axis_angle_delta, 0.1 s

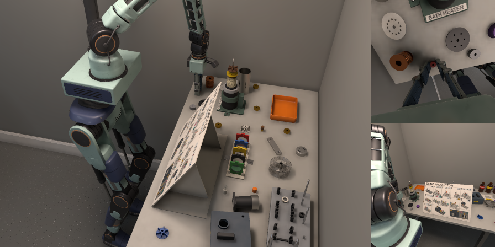R 316 290 21, 0 1 -100, 5 -100 -1, 28. Base. Camera 697 -1123 1109, -22 71 -66, 95 30 0

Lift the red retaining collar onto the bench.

position: 0.0 0.0 -0.2; rotation: 0.86 -0.46 0.20 0.1; gripper: 2.8
base: 0.0 0.0 0.0
